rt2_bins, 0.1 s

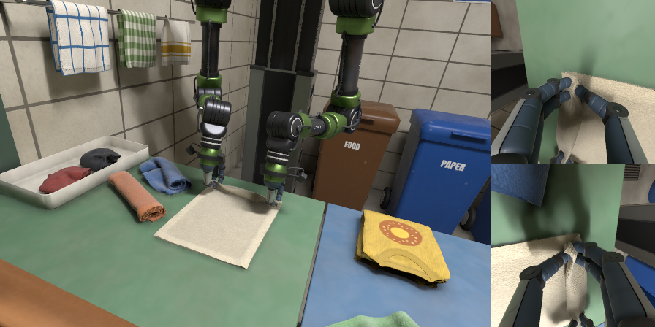R 302 -77 827, -35 0 -94, -94 0 35, 0, tips 0 -10 146, 12 8 147, -12 7 148. L 307 122 825, -31 0 -95, 95 0 -31, 4, tips 0 11 145, 12 -10 147, -12 -10 147. Base. Camera 1011 264 1273, -86 -29 -43, -36 93 8

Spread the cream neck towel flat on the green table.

0 128 128 128 128 128 128 255 128 128 128 128 128 128 128 128 128 130 128 129 129 114 128 229 128 130 128 128 126 128 128 126 128 128 128 128
